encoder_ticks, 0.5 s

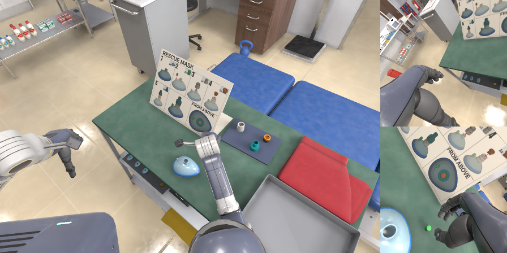R joints 42 26 -46 99 4 -83 25, 529 -271 78, 0 0 -100, 95 -31 0, 22, tips 15 28 124, 23 65 125, 6 66 125, -10 40 65, -21 39 59. L joints 37 83 -51 119 62 -115 61, 431 144 331, 0 0 -100, -100 0 0, 96, tips 15 12 123, 21 -106 124, 4 -106 125, -13 -107 122, -28 -104 102. Torso joints 612. Base. Camera 42 -163 888, 61 -6 -79, -16 -99 -5
2530,2344,1529,3175,2097,1106,2329,22,15,28,124,23,65,125,6,66,125,-10,40,65,-21,39,59,2470,2987,1465,3397,2752,734,2741,96,15,12,123,21,-106,124,4,-106,125,-13,-107,122,-28,-104,102,612,0,0,2048

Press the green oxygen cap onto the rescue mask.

2535,2316,1523,3154,2078,1148,2325,25,15,27,124,23,67,126,6,67,125,-10,41,66,-21,40,60,2470,2987,1465,3397,2752,734,2741,96,15,12,123,21,-106,124,4,-106,125,-13,-107,122,-28,-104,102,612,0,0,2048
